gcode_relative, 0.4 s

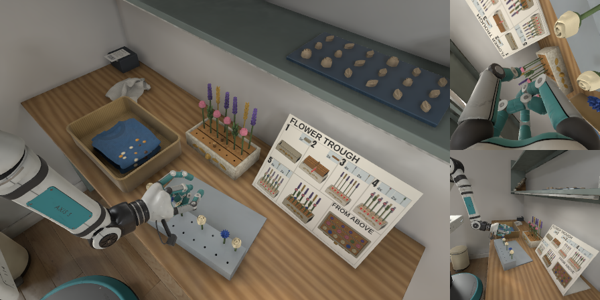R 609 -158 203, 96 -10 -26, 6 99 -16, 41, tips 0 -24 147, -11 3 116, 18 25 147, -18 25 146, 21 7 90. Base. Camera 379 -506 847, 46 46 -76, 72 -69 2

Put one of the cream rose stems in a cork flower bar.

G91 G1 X-52.5 Y-42.6 Z-31.5 A4.7 B4.6 C6.1 S41.0
